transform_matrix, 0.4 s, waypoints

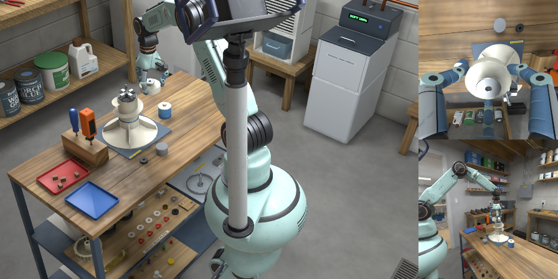R 475 -277 1032, 0 0 -100, 76 65 0, 75, tips 0 -46 146, 40 23 146, -39 23 146. Base. Camera -331 1098 2045, 29 -72 -63, -92 -40 3
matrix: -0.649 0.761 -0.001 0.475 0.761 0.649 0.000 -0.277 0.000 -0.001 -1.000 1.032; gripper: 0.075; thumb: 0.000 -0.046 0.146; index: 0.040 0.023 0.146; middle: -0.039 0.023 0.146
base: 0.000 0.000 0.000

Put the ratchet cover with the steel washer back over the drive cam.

matrix: -0.649 0.761 0.000 0.556 0.761 0.649 0.003 -0.256 0.002 0.002 -1.000 1.053; gripper: 0.061; thumb: 0.000 -0.026 0.143; index: 0.013 0.008 0.139; middle: -0.013 0.008 0.138
